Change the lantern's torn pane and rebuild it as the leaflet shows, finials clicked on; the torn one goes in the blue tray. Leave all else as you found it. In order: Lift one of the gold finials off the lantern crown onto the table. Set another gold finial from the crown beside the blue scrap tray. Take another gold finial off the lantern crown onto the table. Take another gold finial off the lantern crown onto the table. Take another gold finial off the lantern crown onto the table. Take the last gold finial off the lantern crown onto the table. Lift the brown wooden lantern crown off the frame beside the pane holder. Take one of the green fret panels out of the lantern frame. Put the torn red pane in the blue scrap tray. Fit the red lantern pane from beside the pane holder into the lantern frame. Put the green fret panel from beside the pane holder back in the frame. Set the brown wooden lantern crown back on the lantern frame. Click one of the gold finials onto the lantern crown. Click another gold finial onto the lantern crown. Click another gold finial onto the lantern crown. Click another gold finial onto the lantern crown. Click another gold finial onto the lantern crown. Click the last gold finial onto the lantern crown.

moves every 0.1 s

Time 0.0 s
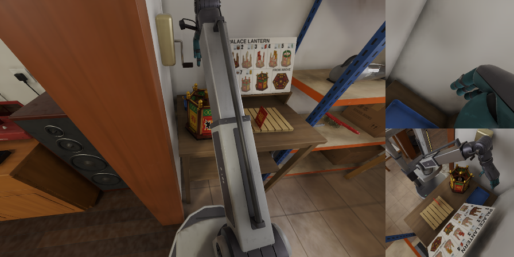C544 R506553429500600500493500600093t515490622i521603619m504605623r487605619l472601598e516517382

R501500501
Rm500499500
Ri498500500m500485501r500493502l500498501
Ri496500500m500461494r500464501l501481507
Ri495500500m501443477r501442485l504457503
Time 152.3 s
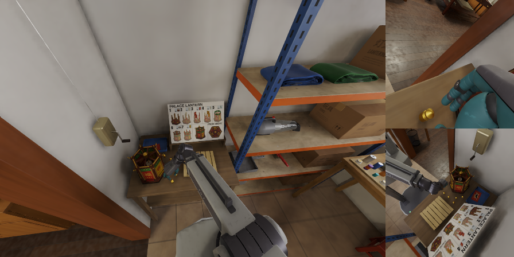C544 R464704347497600503416500445028t515526622i524569623m506569623r491532578l482532570e498647342

R499515495496497497500
hold
hold
hold
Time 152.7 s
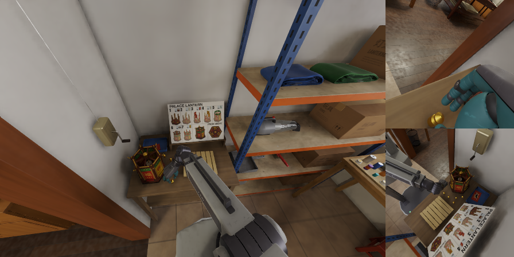C544 R464708345500600500418500443028t515526622i524569623m506569623r491532578l482532570e495650343

R501508502t500503500i500497500m500499500
R501516503t500506500i500494500m500495500
R501516503500501500500i500493499m500492500
R501511502t500505500i500494499m500493500
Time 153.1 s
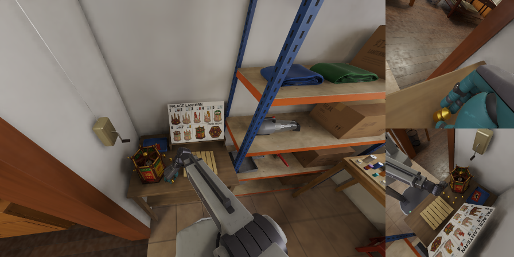C544 R464714346500600500417500444016t515531622i524562623m506563623r491532578l482532570e495654344

Rt500505500i500495499m500495500
Rt500505499i500503500m500496500
Ri500501500m500499499
Rt501508496i499497499m500497498r500499496l501500498
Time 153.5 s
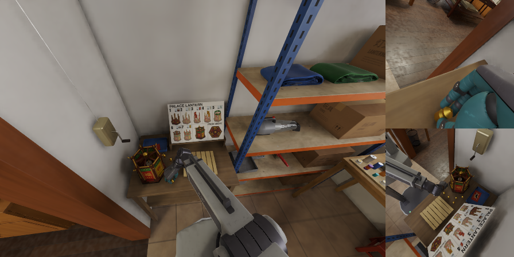C544 R464714346500600500417500444010t515536622i524562622m506560622r491532578l482532570e495655344

Rt501506497i499497499l502499496
Rt500506498i499497500m499496499r500499496
R501497501t500507498i500496500m499496499r500499496l502500496
R501493501t501509497i500494499m499495498r500499496l501499496
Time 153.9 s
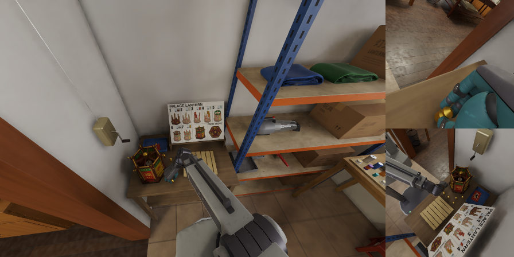C544 R464713346500600500417500444008t515537621i524562623m506558622r492530573l483531565e495655344

R501486501m500496498r500499496l501499496
R501481501t501511496i499493498m500495498r500499496l501499496
R501486501r500499496l501500496
Rr500499496
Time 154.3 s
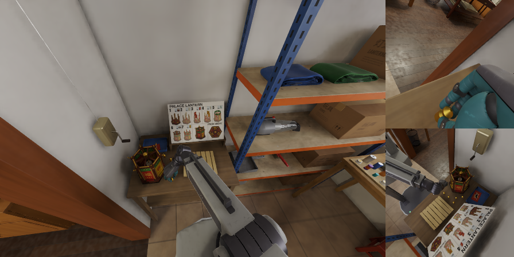C544 R464708346500600500417500444007t515537621i524561622m506557621r492529569l483530560e496650344

R500499501t501512496i498493499r500499496l500500498
Rr500500496l500501498
Rr500500496
Ri499491498m500495499
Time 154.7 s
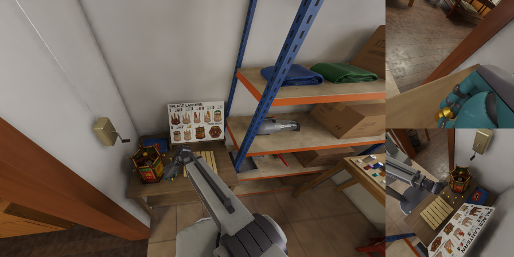C544 R464707346500600500417500444006t515537621i523561622m506557621r492529565l483531557e496649344

R502494503501500502500
R502483508503502504500t501511496i499494498m500497499r500500498
R502473518505503506500t501510497i499495499
R503468530506504507500t501509497i499496499m500498499
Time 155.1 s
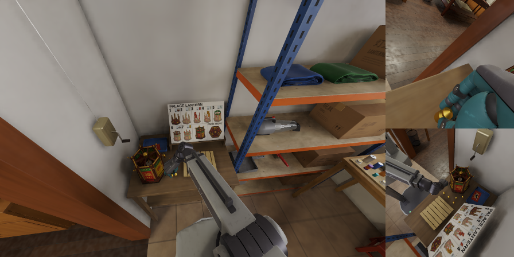C544 R464699351494600506416498446007t515536622i524560622m506556622r492529564l483531556e498644344

R503466539506505508500
R503465542507505509500
R503466543507505509500t501508497m500499499
R502466544506505509500
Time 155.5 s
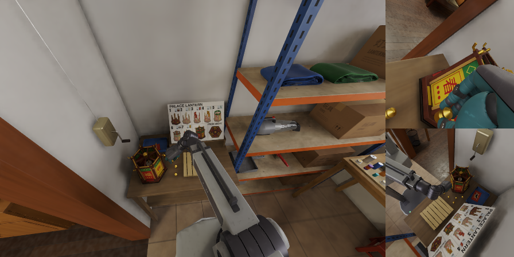C544 R465684369482597516413492452007t514536622i524560622m506557622r492529564l483531556e504634353

R502467544505505508500i499496499
R502468543505505507500
R502467544504505506500t502509497i499495499m500498500
R502466545503505506500t502510496m500497499
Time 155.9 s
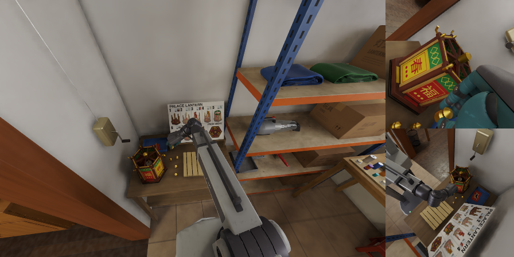C544 R465672385475594522411487457007t514536622i523560622m506557622r492529564l483531556e507625366

R501467544502505505500
R499467544502505504500
R493471536501505503500
R485477521500505502500
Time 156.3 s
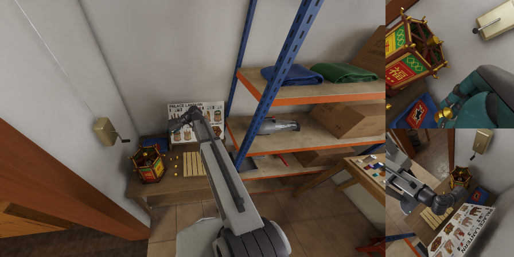C544 R462657404472592526409482464007t515537621i523560622m506556622r492529564l483531556e508616379

R477486498498505501500
R471493475497505500500
R468498461497505499500
R468500456496504499500
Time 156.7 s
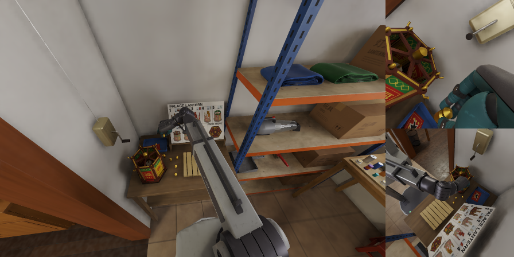C544 R451654395474594524406482470007t515537621i523560622m506556622r492529564l483531556e498612371

R469500457495504498500
R469499457494505496500
R469499456493505495500i499494498m500498499
R469499457493504495500
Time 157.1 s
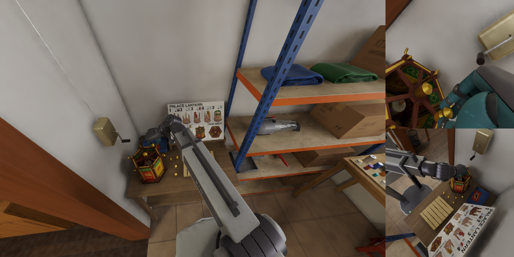C544 R436654373482597517403486480007t515537621i524560622m506557622r492529564l483531556e486611355

R470500458493504495500
R469501457492505494500t502515494i498490497m500495498
R469502458491505493500t502516494
R470503460492504493500i498489497
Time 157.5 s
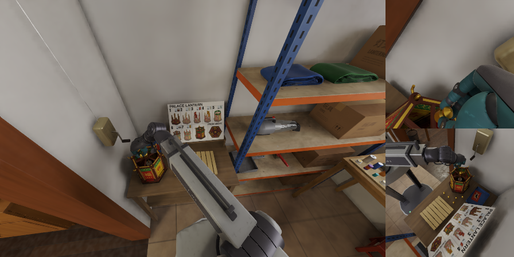C544 R424655357492599508401493487006t515537621i523560622m506556622r492529564l483531556e472609341

R477506468493504494500m500495498
R486512480494503495500
R494513492496502497500
R498507499
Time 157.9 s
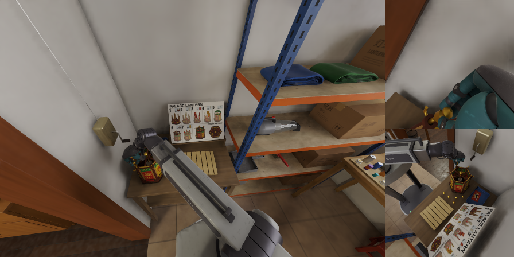C544 R418660347500600500400500492006t515537621i523560622m506556622r492529564l483531556e463611335

hold
Rt502514494i498490497m500496498
hold
Rt502513495
hold
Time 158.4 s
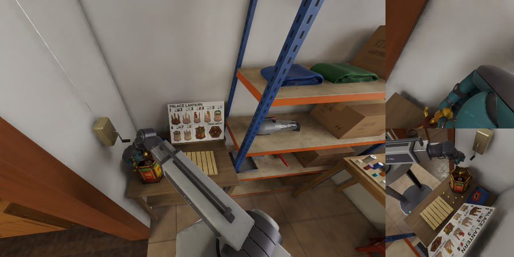C544 R417660347500600500400500492006t515537621i523560622m506556622r492529564l483531556e463611335

R502500502t502514494
hold
hold
hold
R500504501t503522490i498486496m500492497
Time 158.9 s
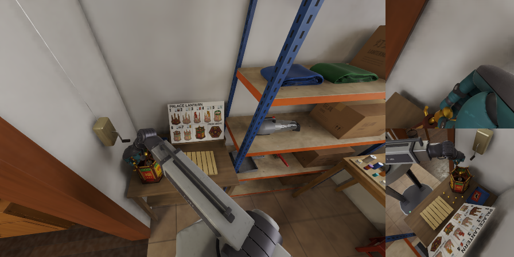C544 R417660347500600500400500492006t515537621i523560622m506556622r492529564l483531556e463611335

R499508501t503525488i498484495m499490496
R499509501i497483494
R500508501t504526488
R501508501t504523489i497485495m500492496
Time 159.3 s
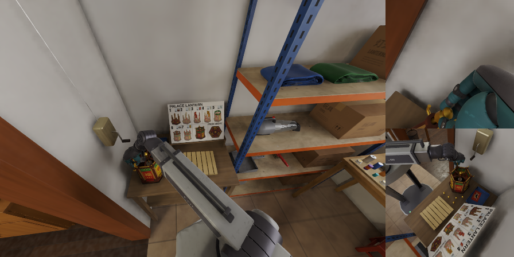C544 R417663347500600500400500492004t514537621i523559622m505555622r492529564l483531556e462614335

R502508501
R501508501m500493497
R501508501t503523490m500493497
R501507501t503519492i499487496m500495498
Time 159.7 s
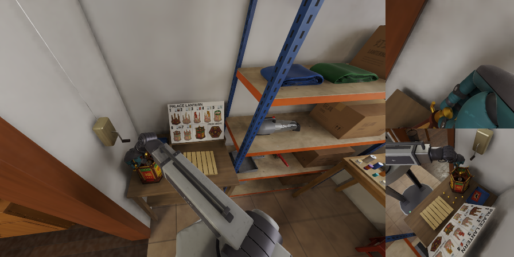C544 R417667347500600500400500492005t514538621i523560622m505555622r492529564l483531556e462617335

R501507501
Rt503520491i498486495m500494497
R501507501t503519492i497486496m500495498
hold
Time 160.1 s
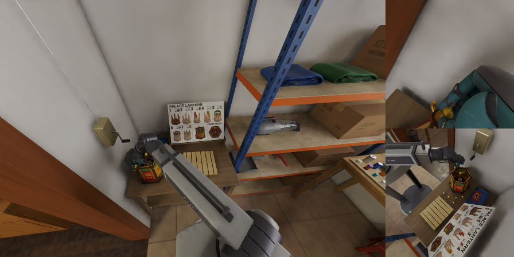C544 R417667347499600500400499492004t514538621i524560622m505555622r492529564l483531556e462617336

Rt504525488i498487496m500490495
R501504501t504524488
R501501501t504523489i498489496m500491495
R502498500t503521491m500492496
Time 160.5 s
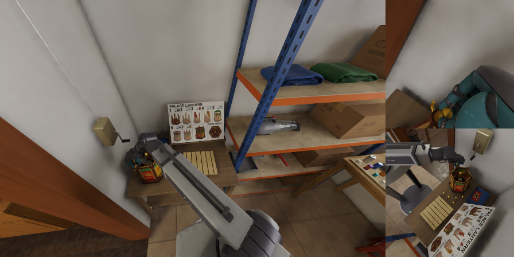C544 R417667347500600500400500492004t515538621i524559622m506554621r492529564l483531556e462617336

R502496500t503519491i498490497m500493496
Rt503518492i498491497m500494497
Rt502517493i498492498
Rt502516494m499494498
Rt502518492i498489497m499492496
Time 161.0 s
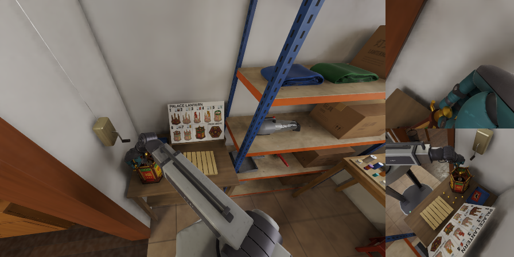C544 R417667347500600500400500492005t515538622i524560622m506555622r492529564l483531556e463617335

Rt502514494i498491498m500494497
Rt501505498i499497499m500498499r500500499
R501498500t501500500i500501500m501501500r500499500
Rt500499500i500501500r499500500
Ri500501501m500501500r500500499
R501496500t500499499i500501500m500501499r500501500
R501493500t500497499i500503500m500503499
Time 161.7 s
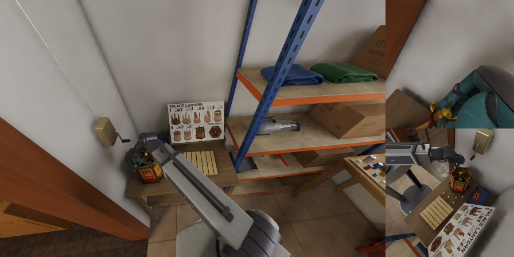C544 R417666347500600500400500492011t515535622i525563623m506559623r492529565l483531557e463616335

R501483500501499501500t501493500i500509501m500508500r500500503l500499504
R503474502502499502500t501490500i499509500m500512500r500499505l500500504
R515476515505498506500t500493500i499504499m500510500r499502509l500500509
R527484530509496509500i500499499m500504500r499502507l500500505
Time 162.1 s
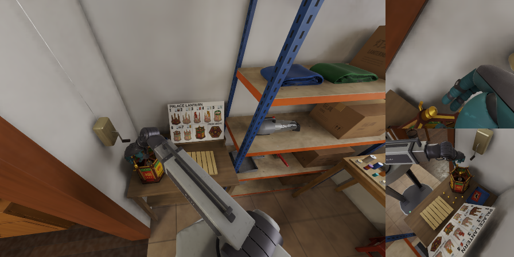C544 R419658349496600504401496490029t515527622i524571623m506570622r492529570l483531562e466610336

R534492539511496510500i500498500l500500506
R535497541510496509500r500501503l500500504
R537500542510496508500r500501503
R537501541509496507500t500500501l500501503
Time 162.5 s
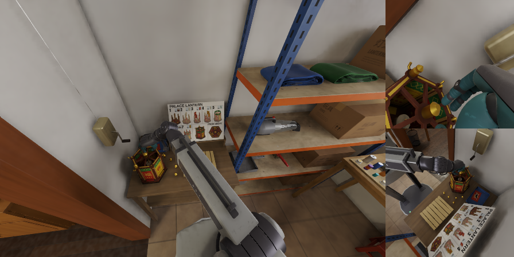C544 R435656368480596520403483481029t515526621i524569623m506570622r492531577l482531568e483612345

R538501540508496506500
R539500537507496504500
R542500533505496502500l500501502
R544503525503496501500
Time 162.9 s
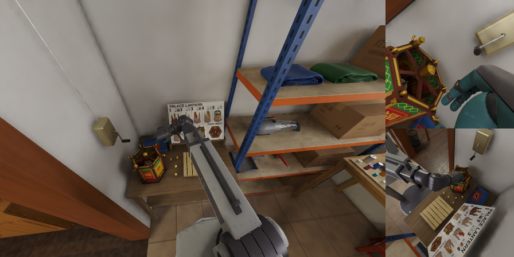C544 R452656383473592526406480474028t515526622i524569623m506570622r492531578l482532570e498614356

R541516509502496499500
R533531491501496497500
R523540480499496496500
R515543476497496494500
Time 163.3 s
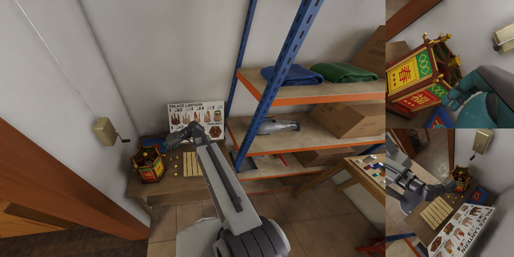C544 R464669379474593525407483468028t515526622i524569623m506570622r492531578l482532570e509623356

R510544475495496492500
R507544474494496491500
R506544474492496491500
R505544475491496490500
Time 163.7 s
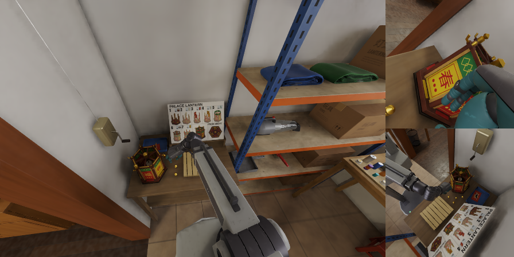C544 R467689367485598515407491464028t515526622i524569623m506570622r492531578l482532570e508635350

R505543477491496489500
R505542479490496489500
R503535485491496491500
R502528493493497494500
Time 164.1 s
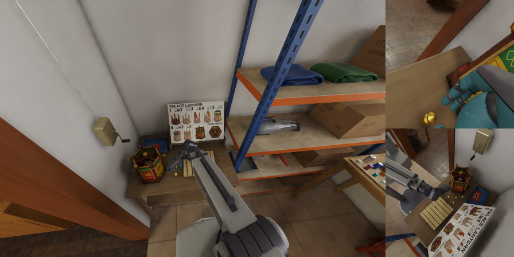C544 R469705358498600502409499459028t515526622i524569623m506570622r492531578l482532570e503647350

R501515498496499497500
hold
hold
hold
R500508502501499500500t500503500i500497500
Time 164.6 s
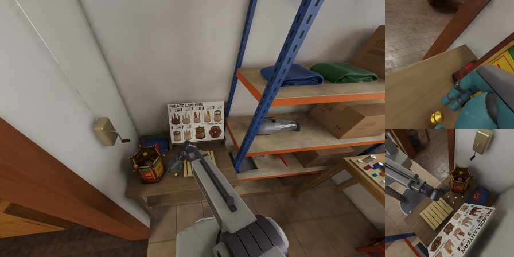C544 R469708358500600500409500458028t515526622i524569623m506570622r492531578l482532570e502650351

R500516502t500506500i500493500m500496501
R500516502t500506500m500492501
R501511501t500505500i500494499m500490500
R501505501t500505500i500495499m500495500
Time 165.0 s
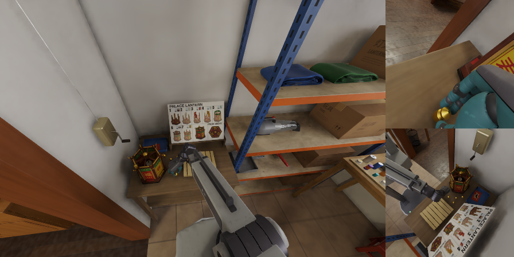C544 R469713358500600500409500458017t515531622i524563623m506564623r492531578l482532570e501655352

Rt500505500m500496500
Rt500504498i499500500m500498499
Rt501511495i499496499m500494497r500499496l501500498
Rt502517493i498492498m500492496l501499496
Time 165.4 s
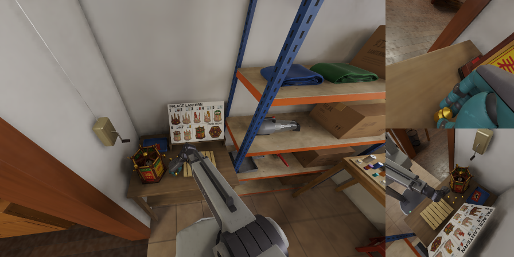C544 R469714358500600501409500458009t515536621i524561623m506558622r492531578l482532570e501655352

Rt503516493i498490497r500499496l502499496
R501497501t502512496r500499496l502499496
R501493501t502509497i499492498m499496499r500499496l502500496
R501486500r500499496l501499496
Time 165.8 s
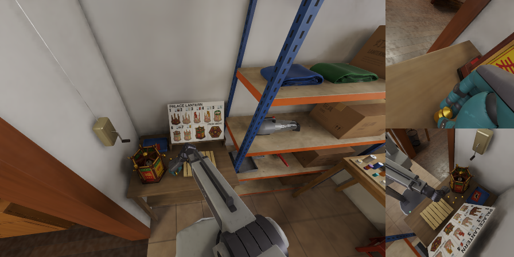C544 R469713358500600501409500458007t515537621i523560622m506556621r492530573l484531564e501654352

R500481500t502510496m500497499r500499496l501499496
R500486500r500499496l500500497
R501494501i499493498m500498499r500499496
Rt501509497r500499496l500501498
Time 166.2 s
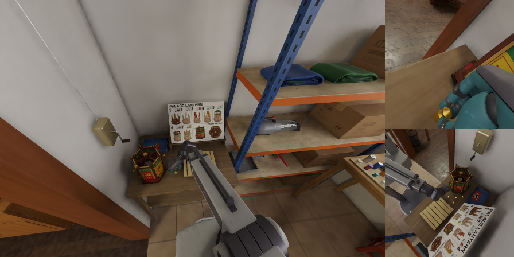C544 R469707358500600501409500458006t515536621i524560622m506556622r492529569l484530559e501649351

Ri499494498r500500496
Rl500501498
Rt502510496i498493498r500500497
Rt502511496i498492498m500497499r500500497
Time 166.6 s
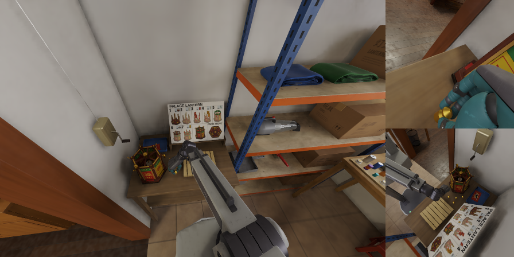C544 R469707358500600501409500458006t515536621i524560622m506556622r492529566l483531557e501650351

hold
R500500500
hold
hold
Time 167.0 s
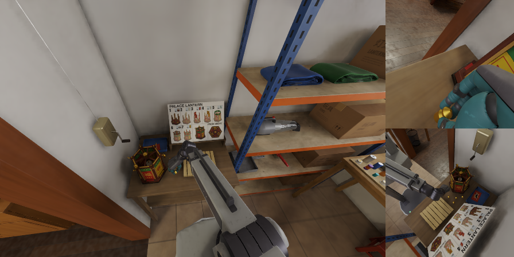C544 R469707358500600501409500458006t515537621i523560622m506556622r492528564l483531556e501650351

R501500501
R501493503502501502500
R500481505505501505500
R499468510508502508500
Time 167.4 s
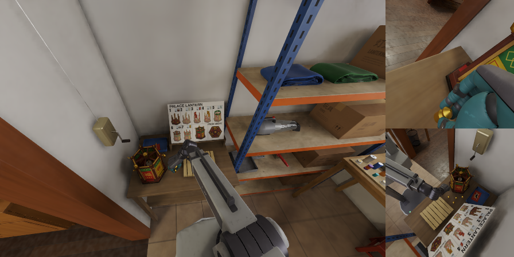C544 R468702360495600505409498459006t515537621i523560622m506556622r492528564l483531556e503647350

R497458519511502510500
R496453524511502511500t502512496i499491498m500496498
R495452527511503511500t503514494i499490497m500495497
R494452528510503510500t503516494i498489497m500494497
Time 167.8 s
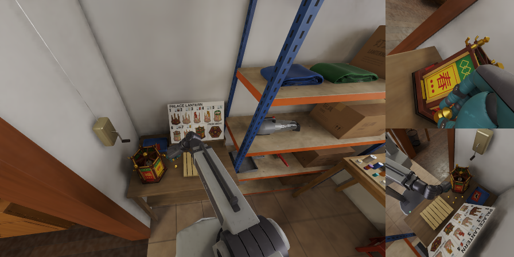C544 R466685369483596520408491461006t515536621i524560622m506555621r492528564l483531556e507634350

R493454528508503508500t503514494i498491497m500496498
R492454528505502506500t503513495
R490453528503502504500t502512496i499493498m499498499
R483457522501503502500t502510496i499494498
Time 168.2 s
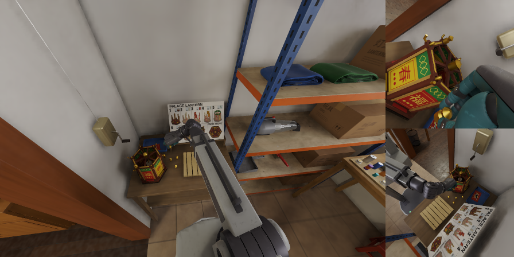C544 R461662382475593529408487464006t515536621i524559622m506555621r492528564l483531556e506620356

R473466512499503501500t502509497i499495499m500499500
R469478494496502499500t502508497
R470489472494502496500m501500500
R474496457492503494500t502505498i499496499m500501500
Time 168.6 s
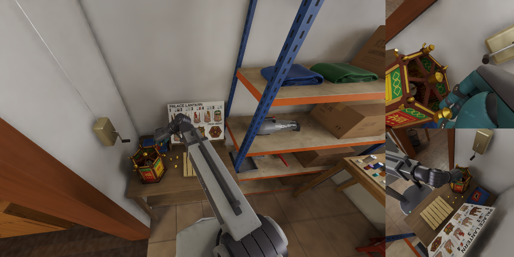C544 R448654375481595523406489468006t515536621i524559622m506555622r492528564l483531556e495611355

R477499451490503493500t502504499i499497499r500501499l501500502
R480501451488503491500t502505499i499496499
R481503454487502490500t502508498i499494499m500499500
R484507463488502491500t502510496i498493498m500498499
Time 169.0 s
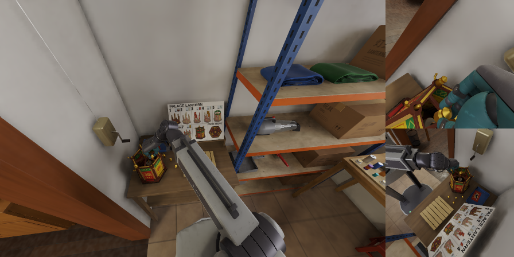C544 R440655354495600507404497473007t515536622i524560622m506556622r492529565l483531557e484608342

R490514477490501493500l500500501
R497514491494501496500t502508497
R500507499t502510497i499492498
R501502501499500500500t503512496i499491498m500497499
